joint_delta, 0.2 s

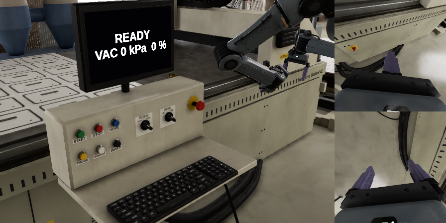R joints 32 -13 -33 70 54 -106 24, 532 9 133, -1 12 -99, 67 74 8, 94. L joints 26 50 -85 113 42 -55 -129, 467 201 89, 80 1 -60, 1 -100 0, 0. Torso joints 496. Base. Camera -1102 847 619, 92 -9 -37, -10 -99 -1

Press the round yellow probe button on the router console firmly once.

R500498500498500501501500 L500503501501498501501501 B495499501
